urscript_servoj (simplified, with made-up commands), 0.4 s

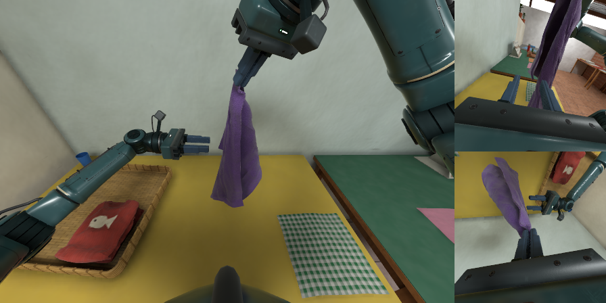R joints 102 23 -51 97 88 -101 -128, 455 -29 545, 41 42 -81, -44 87 22, 4. L joints 52 38 -46 84 137 -60 -73, 524 68 341, 2 -100 -6, -100 -2 1, 41. Torso joints 445. Base. Head 0 36. Camera 117 0 609, 81 0 -59, 0 -100 0
right: servoj([1.7769, 0.4029, -0.8892, 1.6903, 1.5359, -1.7596, -2.2271])
right: rq_move(246)
left: servoj([0.9080, 0.6703, -0.7990, 1.4662, 2.3872, -1.0524, -1.2672])
left: rq_move(160)
set_torso([0.445])
set_base([0.000, 0.000, 0.0000])
set_head([0.0001, 0.6295])

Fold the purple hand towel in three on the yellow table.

right: servoj([1.7766, 0.4032, -0.8889, 1.6902, 1.5355, -1.7591, -2.2253])
right: rq_move(255)
left: servoj([0.8341, 0.7297, -0.7928, 1.6533, 2.3353, -0.8304, -1.1913])
left: rq_move(183)
